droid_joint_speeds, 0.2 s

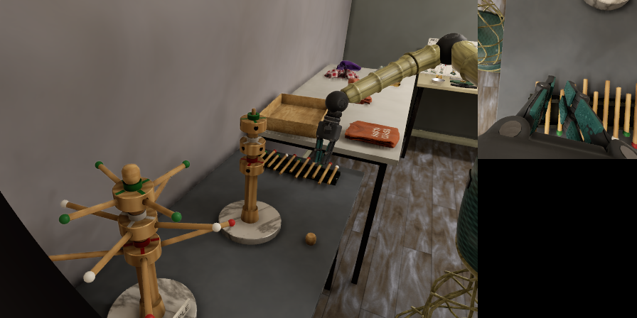R joints 114 64 47 115 -76 -53 -42, 649 -308 118, 4 31 -95, 99 -14 -1, 20. Torso joints 618. Camera 330 903 756, 44 -76 -47, -86 -51 2

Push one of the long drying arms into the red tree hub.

[-0.18, 0.21, -0.05, -0.22, 0.10, -0.06, -1.02, 0.82, 0.009]
